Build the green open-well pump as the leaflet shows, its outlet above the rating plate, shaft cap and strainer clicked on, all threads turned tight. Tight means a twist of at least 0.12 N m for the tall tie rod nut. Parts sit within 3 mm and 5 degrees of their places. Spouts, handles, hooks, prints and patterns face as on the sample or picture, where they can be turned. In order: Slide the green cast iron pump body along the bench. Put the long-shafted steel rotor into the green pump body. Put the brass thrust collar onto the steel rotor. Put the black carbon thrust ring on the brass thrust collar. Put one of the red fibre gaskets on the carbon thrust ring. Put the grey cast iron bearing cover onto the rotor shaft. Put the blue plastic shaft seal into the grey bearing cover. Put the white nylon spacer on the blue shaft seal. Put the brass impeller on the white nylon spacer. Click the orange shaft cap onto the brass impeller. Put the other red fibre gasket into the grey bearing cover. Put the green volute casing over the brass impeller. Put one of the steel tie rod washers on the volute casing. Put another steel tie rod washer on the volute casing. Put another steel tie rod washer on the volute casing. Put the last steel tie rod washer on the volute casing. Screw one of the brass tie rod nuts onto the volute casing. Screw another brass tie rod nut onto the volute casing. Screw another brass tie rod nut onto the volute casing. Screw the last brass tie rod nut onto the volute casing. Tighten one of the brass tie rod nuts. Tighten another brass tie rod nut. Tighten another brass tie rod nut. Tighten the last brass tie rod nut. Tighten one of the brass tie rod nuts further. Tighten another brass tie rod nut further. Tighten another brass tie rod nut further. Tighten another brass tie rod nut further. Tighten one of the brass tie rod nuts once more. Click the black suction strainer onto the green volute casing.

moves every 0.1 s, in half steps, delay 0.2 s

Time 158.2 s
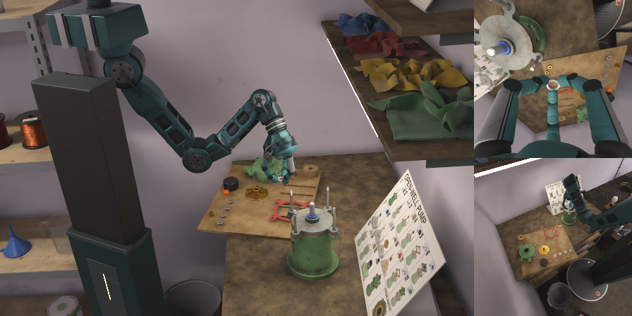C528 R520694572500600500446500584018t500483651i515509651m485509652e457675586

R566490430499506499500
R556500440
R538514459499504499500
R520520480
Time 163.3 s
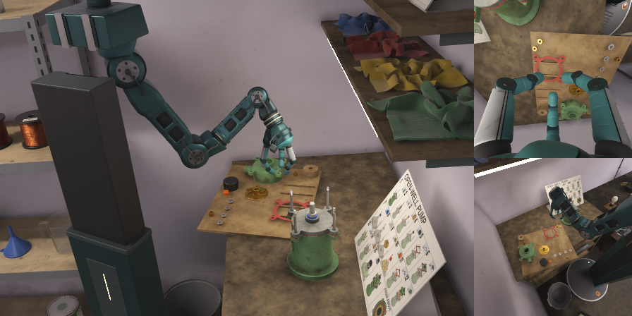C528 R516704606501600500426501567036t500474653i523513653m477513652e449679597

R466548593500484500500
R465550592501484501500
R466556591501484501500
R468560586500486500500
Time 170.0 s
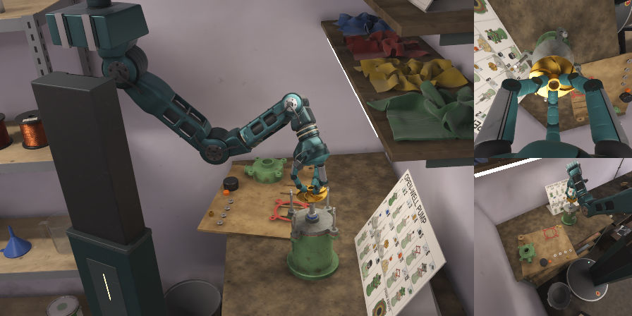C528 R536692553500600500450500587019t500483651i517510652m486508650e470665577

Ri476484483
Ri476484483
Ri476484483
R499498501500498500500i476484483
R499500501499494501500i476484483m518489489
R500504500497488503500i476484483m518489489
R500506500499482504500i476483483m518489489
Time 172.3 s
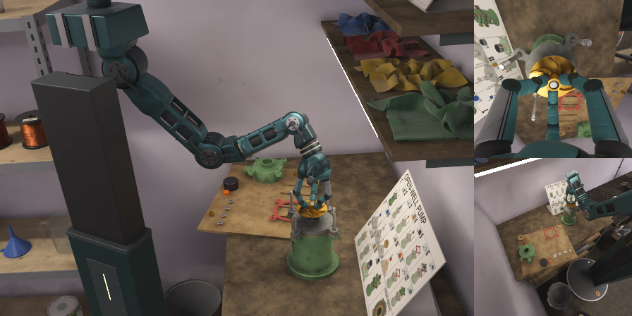C528 R536707554494600497428497569019t500483651i517510652m486508650e465669577

Ri476483482m517489489
Ri476483482m517489489
Ri476483482m517489489
Ri476483482m517489489
R499500501t500513493i481486487m513491492
Rt500505498i493495497m505497498
R500500500t500499500i501500500m499500500
Rt500499500i501501500
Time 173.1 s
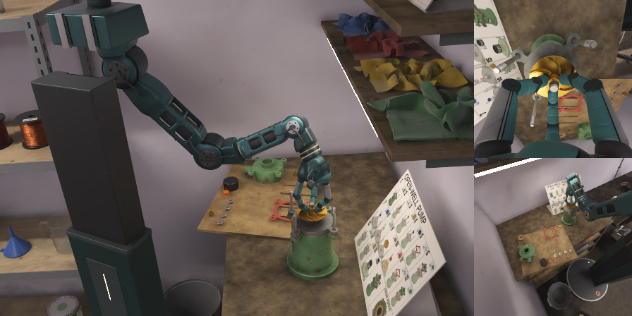C528 R536708553494600497428498569019t500483651i517510652m486508650e465669577

Rt500498500i502501500m498501500
Rt500498500i502501500m498501500
R499498501t500498500i503501500m497502500
R499482501t500497500
R500460500t500498500i502501500
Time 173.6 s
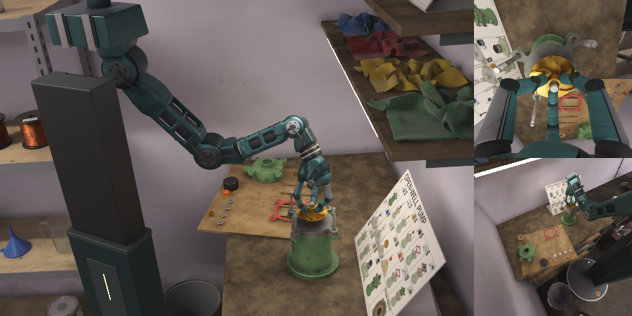C528 R537708553494600497428498569024t500480651i519511652m484509650e465669577

R500440500i502501500m499501501
R500434500t500498501m498501502
R500456500m497502502
R500482500t500498501
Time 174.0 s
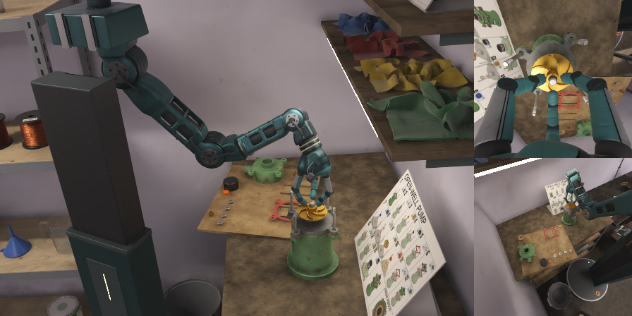C528 R536701553494600497428498569029t500478651i521512652m482510650e467668577

hold
hold
R492490511500498500500i499499500
R483482526500494500500
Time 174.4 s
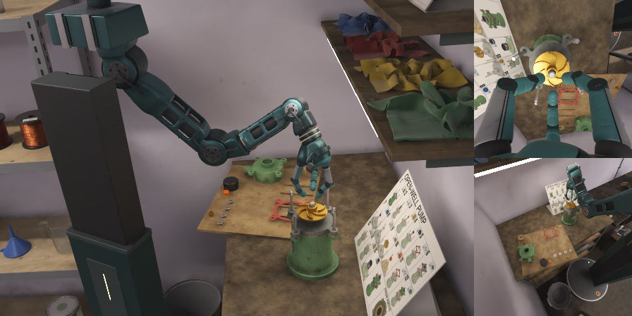C528 R536695553494600497428498569033t500476652i522513653m479512652e468666576

R468486550500488500500
R455496571501484499500
R444508588503482500500
R440516592503480500500
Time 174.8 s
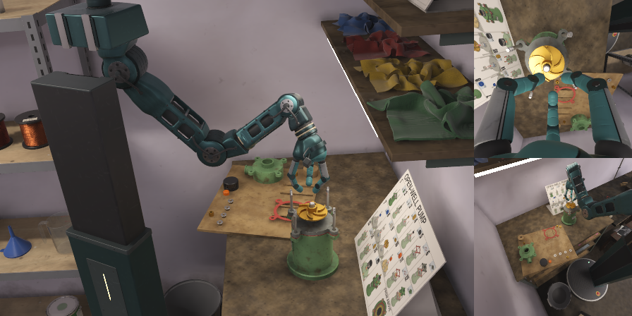C528 R533693558494600497425498566032t500476652i521512652m479512652e466668579

R440522592503478500500
R441526591503478500500
R441528591501480501500
R442530589503480500500
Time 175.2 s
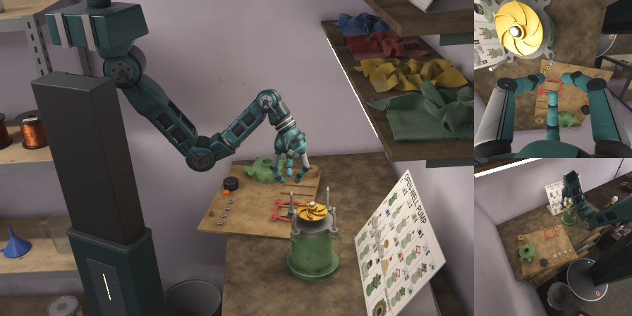C528 R519696580496600497415498553032t500476652i521512652m479512652e452678588

R442532589503480500500
R441534588503480500500
R442536589503480500500
R442536589503480500500
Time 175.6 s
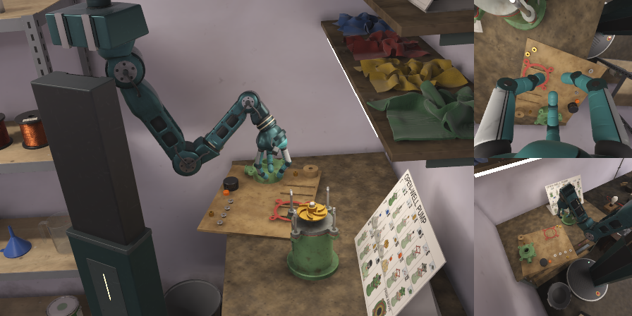C528 R507702598497600498408498540032t500476652i521512652m479512652e439683593

R444538588501480499500
R444540585501480499500
R444544585503480500500
R444546585503482500500
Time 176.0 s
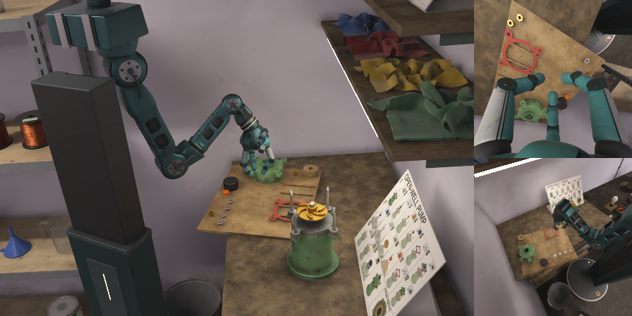C528 R494710617498600498403499526032t500476652i521512652m479512652e428686595

R445550584503482500500
R447552582503482500500
R448554581503482500500
R449558579501482499500
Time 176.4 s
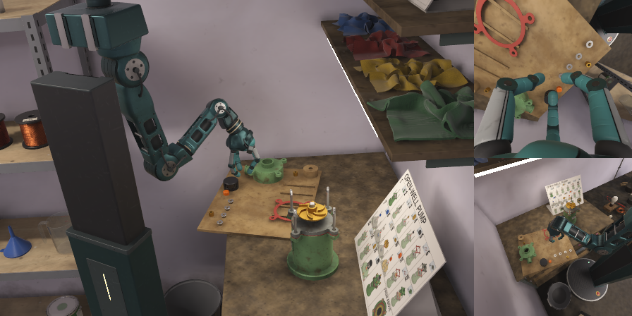C528 R484719632499600498401499514032t500476652i521512652m479512652e422687595

R454566575501482499500
R458572568503484500500
R465576555503488500500
R473576538503492500500
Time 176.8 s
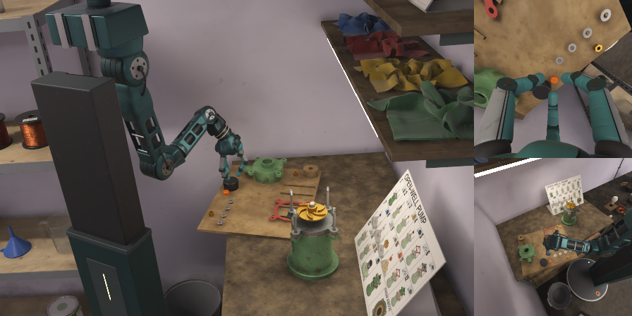C528 R473731649500600498400500501032t500476652i521512652m479512652e419687596

R486564520501494499500
R496544507
R500522503
hold
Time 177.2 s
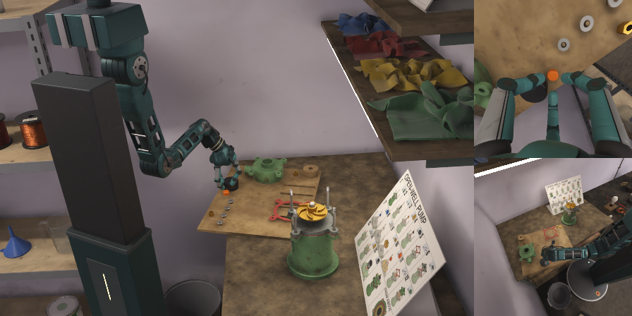C528 R467747657500600499400500494032t500476652i521512652m479512652e419687598

R500500500
hold
hold
hold
hold
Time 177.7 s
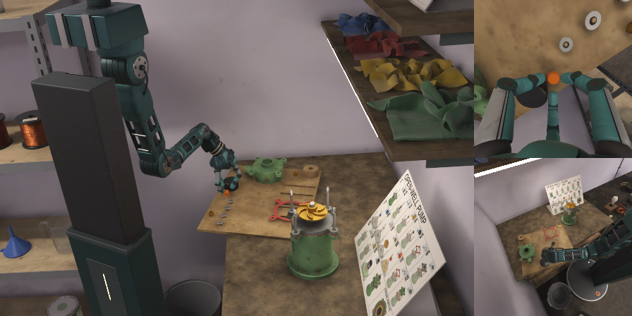C528 R467750658500600500400500494032t500476652i521512652m479512652e419687598

R500510500501500501500
R499520499
R499524499
R501522499
R501514501
R500508500
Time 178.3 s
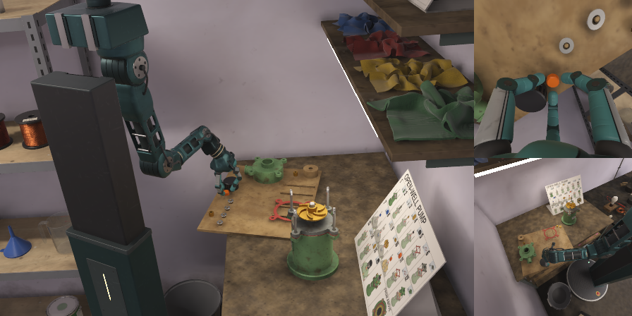C528 R467753657500600500400500494032t500476652i521512652m479512652e419687598

hold
hold
Rt500502500i498499500m502499500
Rt500508500i493496500m507496500
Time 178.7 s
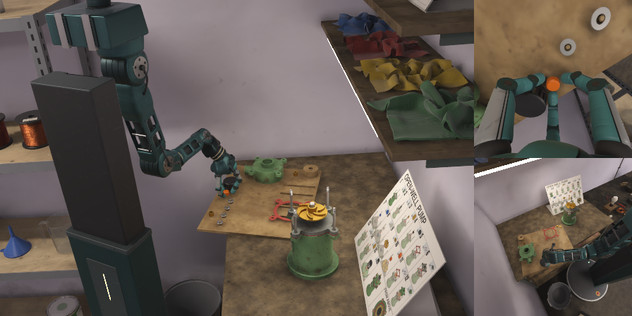C528 R467755657500600500400500494032t500476652i521512652m479512652e419687599

Rt500504500i497498500m503498500
Rt500512495i484491492m515491492
Rt500522488i472484481m528484481
Rt500529482i466480472m535480472
R500496500i468481474m533481474
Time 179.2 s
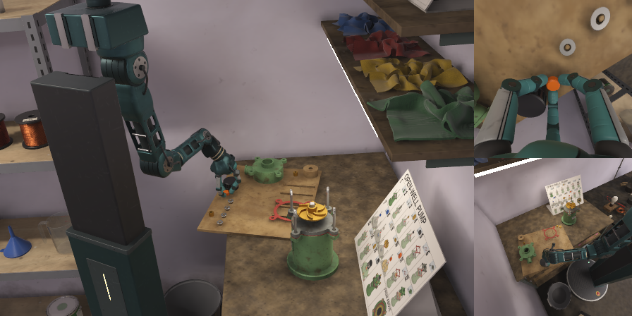C528 R467755657500600500400500494020t500482652i515509651m484509651e419687599

R501484499
R503468497500502500500
R510444487500504500500
R517426474500508500500
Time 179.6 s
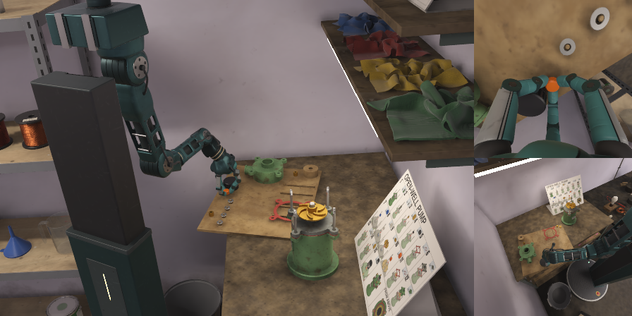C528 R467753657500600500400500494016t500483651i513508650m486508650e419687598

R528418455500514500500
R539418440500518500500
R548424429499522501500
R551432423499524501500
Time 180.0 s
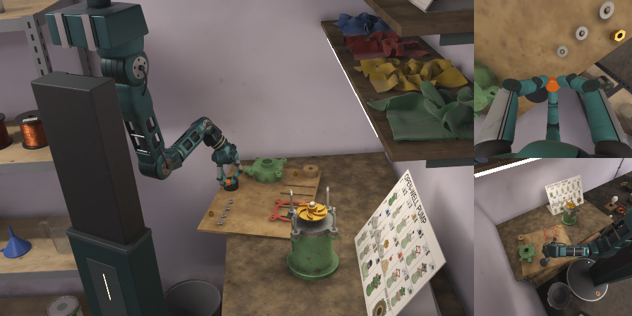C528 R471740652500600501400500500016t500483651i513508650m486508650e418687596

R553438421499524501500
R555444416499526499500
R556448415499526499500t500528482i469481475m531481475
R558450414497526500500i469481475m531481475
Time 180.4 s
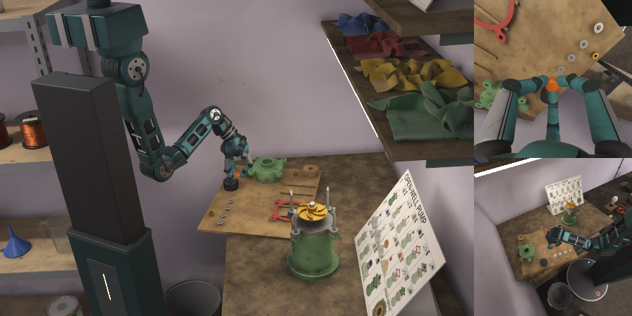C528 R481725637499600501401499516016t500483651i513508650m486508650e420687594

R559450412497528500500i469481475m531480475
R559454412497528500500i469481475m531480475
R559458412499528499500i469481475m531480475
R559458412499528499500i469481475m531480475
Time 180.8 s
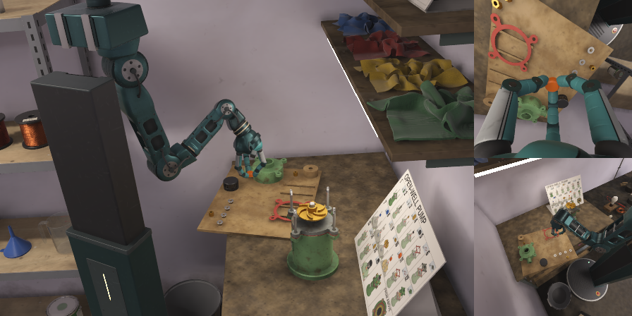C528 R495713616500600501407499538016t500483651i513508650m486508650e429686594

R560458411500528500500i469481475m531480475
R560460411499528501500i469481475m531480475
R559464409497528500500i469481475m531480475
R560464408499528499500i469480475m531480475
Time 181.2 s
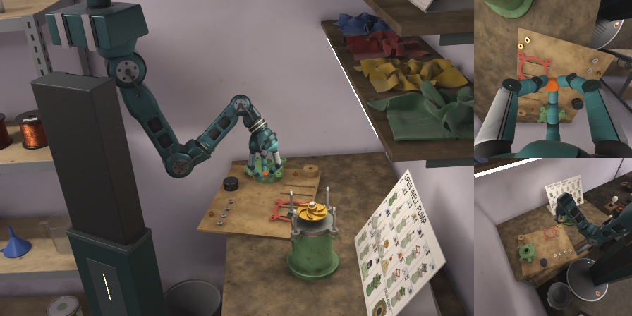C528 R506705600500600501415499553016t500483651i513508650m486508650e438683593

R560466408499528499500i469480475m531480475
R560468408499528499500i469480475m531480475
R560472408499528499500i470480475m531480475
R560474408500528500500i470480475m531480475
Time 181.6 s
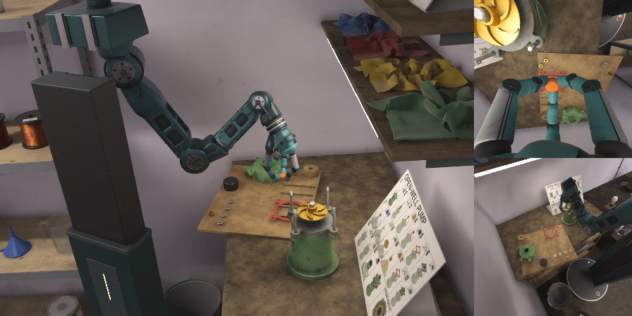C528 R521697578499600501430499571016t500483651i513508650m486508650e456676587

R558484414499526501500i470480475m531480475
R551494423497522500500i470480475m531479475
R534508449499516499500i470480475m530479475
R517518474500510497500i470480475m530479475
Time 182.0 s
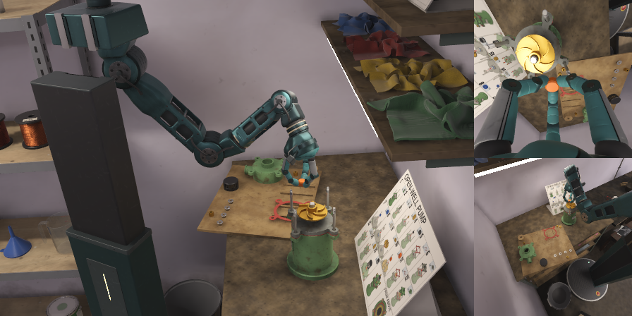C528 R532693562499600501443499582016t500483651i513508650m486508650e466669581

R506516491i470480475m530479475
Ri470480475m530479475
Ri470480475m530479475
Ri470480475m530479475
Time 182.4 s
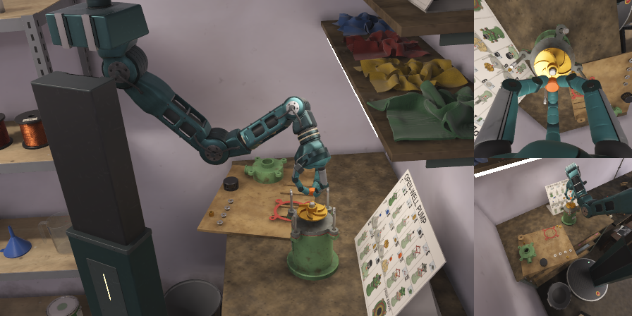C528 R537695554499600501450499587016t500483651i513508650m486508650e469666577

Ri470480475m530479475
Ri470480475m530479475
Ri470480475m530479475
Ri470480475m530479475
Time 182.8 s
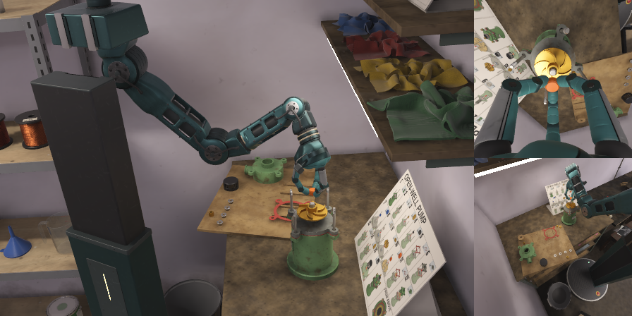C528 R537695554500600501450499587016t500483651i513508650m486508650e469666577

Ri470480475m530479475
Ri470480475m530479475
R499502499i470479475m530479475
R496514496500500497500i470479475m530478475
R491526494500500494500t500529481i470479475m530478475
R493532496i470479475m530478475
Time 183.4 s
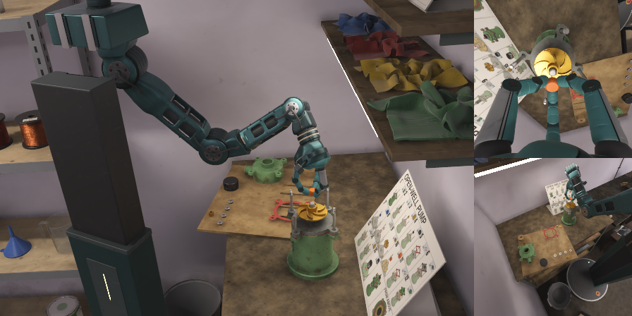C528 R537696554500600501450499587016t500483651i513508650m486508650e469666577

R497528497i470479475m530478475
R500522500i470479475m530478475
R500514500i471479476m530478476
R500512500i471479476m530478476
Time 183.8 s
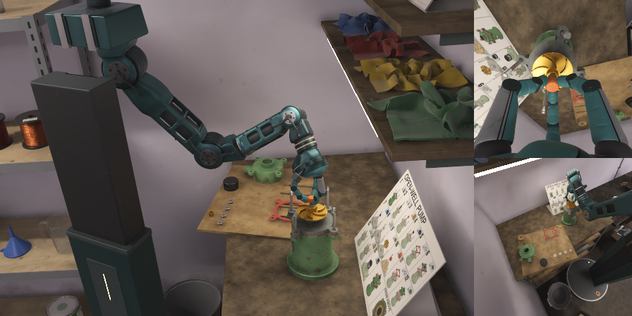C528 R536702553502600501450500587016t500483651i513508650m486508650e465669577

R500514500i471479476m530478475
R499516501i471479476m530478475
R497514500i471479476m530478475
R497514500t500528482i471479476m530478475
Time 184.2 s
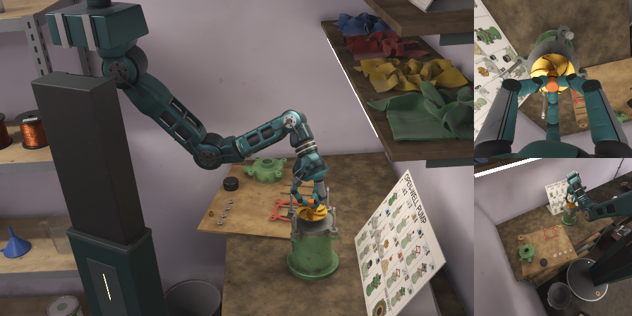C528 R536705554502600501450501587016t500483651i513508650m486508651e464670577

R497518500500500503500i471479476m530478475
R499524501i471479476m529478475
R499528501501500504500i471479477m529478476
Rt500527483i468481474m532481474
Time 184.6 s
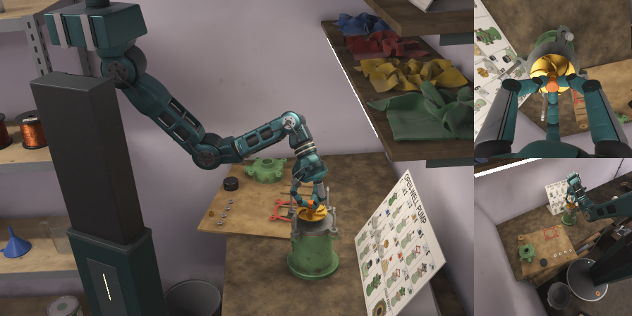C528 R536705553503600500450501587016t500483651i513508650m486508650e464670577

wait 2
R497516500
R499508501500500503500
R500500500
R500494500500500500500
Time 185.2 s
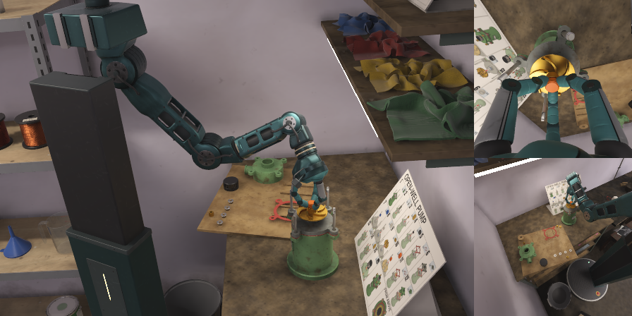C528 R536706553502600500450501587015t500483651i513508650m486508650e464670577

R500494500
hold
R499494501
hold
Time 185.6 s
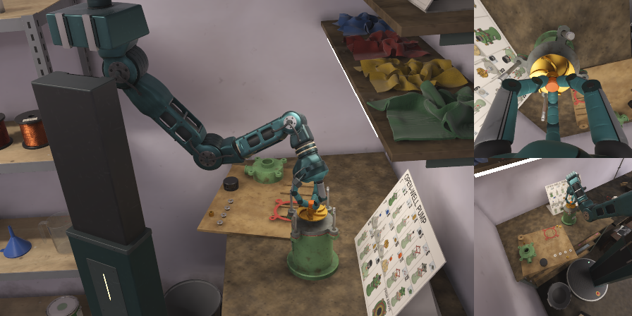C528 R536705553502600500450501587016t500483651i513508650m486508650e464670578

R500494500
hold
Rt500521489i474485482m526485482
Rt500508497i490494495m510494495
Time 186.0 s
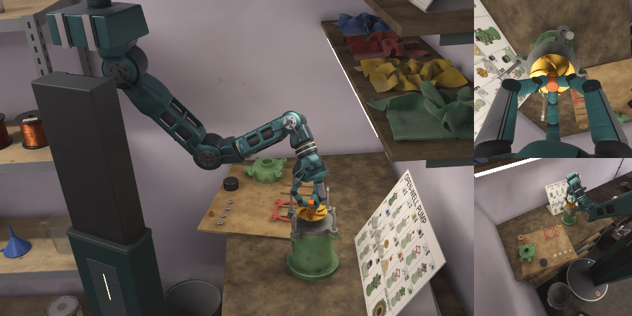C528 R536705554502600500450501587016t500483651i513508650m486508650e464670578

R497496500t500499500i501500500m499500500
hold
Rt500499499i501501499m499500499
Rt500499499m499500499
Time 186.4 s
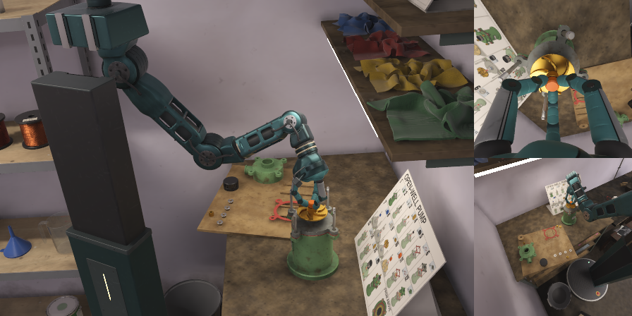C528 R536705554502600500450501587019t500481652i514508651m485509651e464670578

R500502500i501500499
hold
R500498500
R499484501
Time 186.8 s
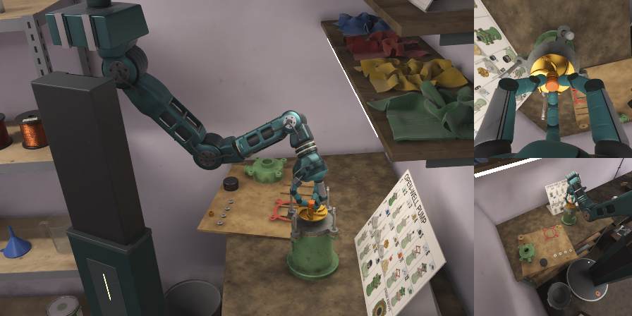C528 R536705553502600500450501587023t500479651i516509650m483510651e464670578

R499470501
R500456500
R500452500t500499501i503502502m498501501
R500466500t500498501i504502502m497502501
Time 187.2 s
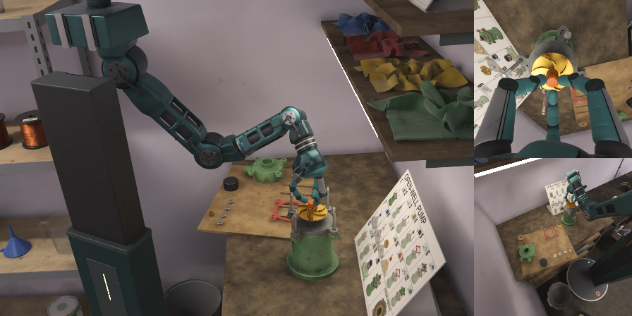C528 R536699554502600500450501587023t500479651i516509650m483510651e466668577

Rt500497502m497502502
Rt500498501i502501501
hold
R500498503t500497500i503502500m497502500
R499488513500496500500t500492500i508504500m493504500
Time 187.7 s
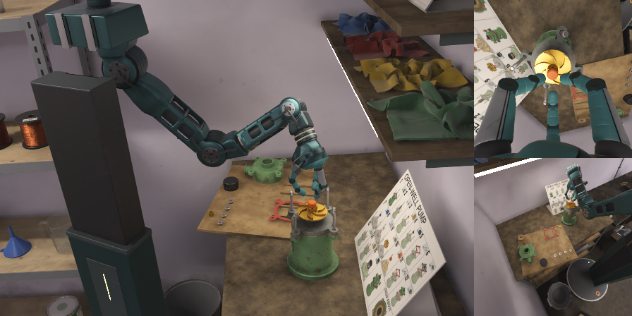C528 R536695554502600500450501587030t500476652i520512652m480512653e467667577

R496476527500490500500t500487500i512507500m488507500
R492476557500480500500t500484500i515508500m486508500
R488486583499470501500t500483500i516509500m484509500
R485506600499464501500t500483500i516509500m484509500
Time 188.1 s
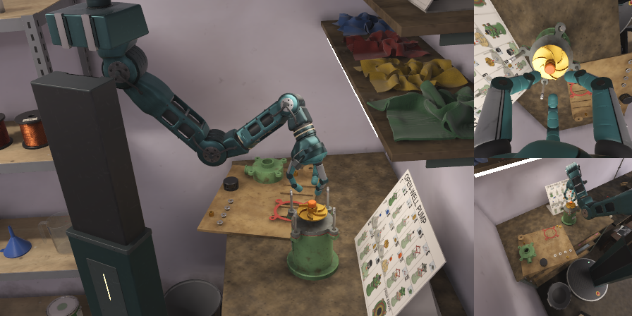C528 R535691559502600500444501583056t500463653i531518652m469518653e467668580

R483522608499464501500t500483500i516509500m484509500
R485538606500464500500t500482500i516509500m484509500
R488548600500466500500t500482500i516509500m484509500
R490560592500468503500t500483500i516509500m484509500
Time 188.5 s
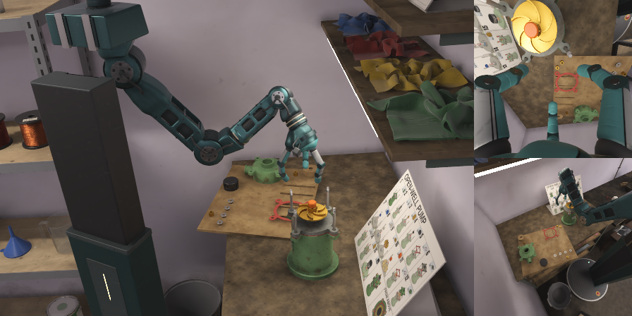C528 R532694578502600499427502568096t500443653i549528653m452528653e463671586

R489570588500470503500t500488500
R490578581501472501500
R490584575500474500500m498501499
R492588568500478500500
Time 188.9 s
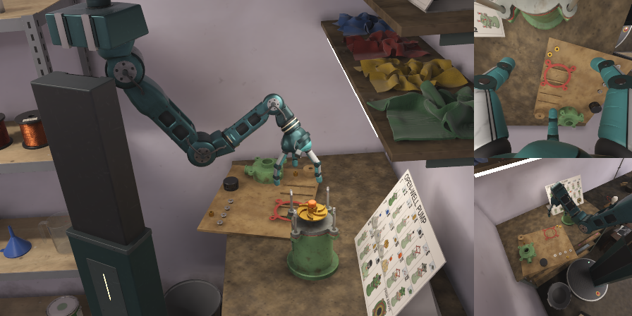C528 R529707598500600499413501550136t500423653i566538653m434538653e456675594

R493594561503480500500
R495600554503482500500
R496602544500484500500
R496598533500488500500
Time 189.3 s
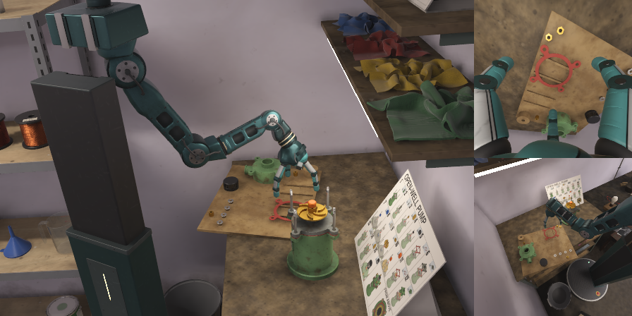C528 R528729613500600499406500533138t500422653i567538653m433539652e449678598

R499590524501492499500
R499570513
R499548504
R500524500
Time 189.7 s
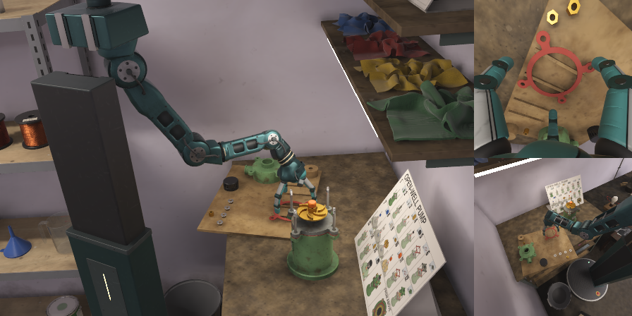C528 R527746618499600499404499527138t500422653i567538653m433539652e449678599

hold
hold
hold
hold
hold
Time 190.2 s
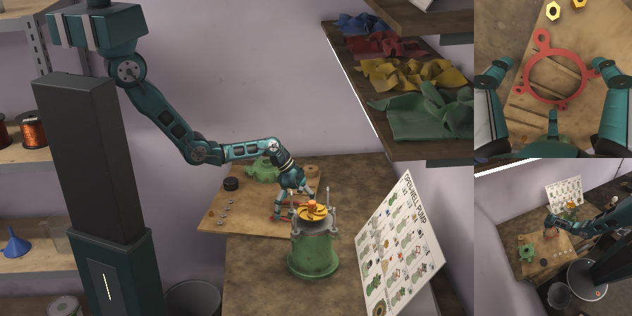C528 R527751618500600500404500527138t500422653i567538653m433539652e450677600

hold
R501508501
R500518503500498500500
R500520503
R500518500
R500512500
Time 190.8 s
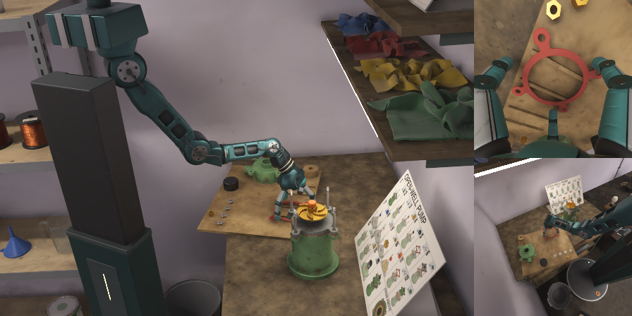C528 R527753618500600500404500527138t500422653i567538653m433539652e451677600

R500506500
hold
hold
R497502500t500506500i496498500m505497500
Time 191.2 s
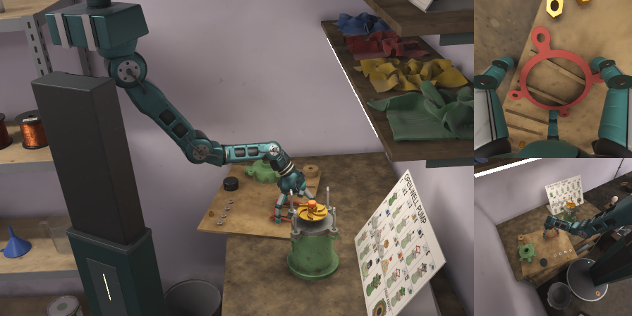C528 R527755618500600500404500527138t500422653i567539653m433539652e452676601

R493502501t500511500i491495500
hold
Rt500500499i496498500m505497500
R497502500t500498499i497498500m505497500
Rt500499500
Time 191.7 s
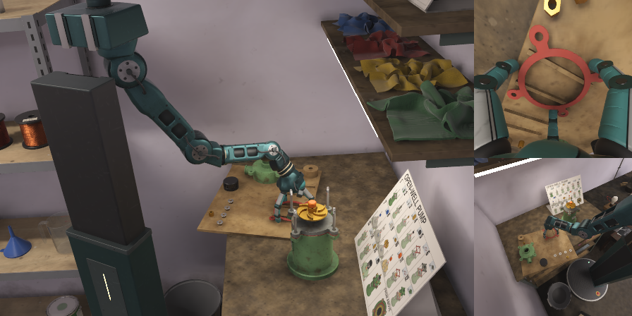C528 R526755619500600500404500527125t500432653i561535652m437536652e451677600

Rt500503500i499500500m502499500
Rt500501501i496498501m505497501
Rt500504501i491495502m510494502
R500498500t500508501i486492502m515492502
R500488500
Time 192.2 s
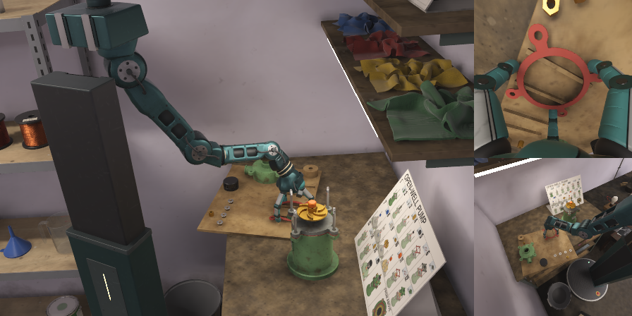C528 R526755619500600500404500527122t500431653i560535652m440535652e451677600

R500470500
R503442497501502499500
R504418493501506499500
R506402483500512500500
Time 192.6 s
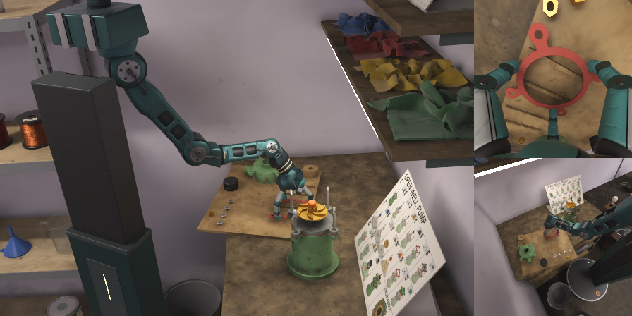C528 R526751619500600500404500527119t500433653i559534653m441534652e450678600

R507396476499518501500
R510394467499522501500
R513396459499526501500
R515400450501532501500
